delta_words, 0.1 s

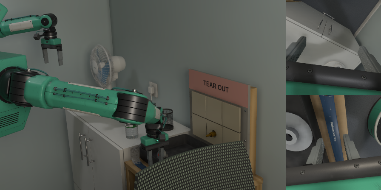R 10 743 1544, 0 100 1, -88 0 -48, 41. L -480 379 2014, 0 100 0, -75 0 66, 110. Base. Camera 822, -2 28 96, 100 6 0

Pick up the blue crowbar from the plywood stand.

R left 11 down 34 away 14 tipaway 0 L right 0 B500500500
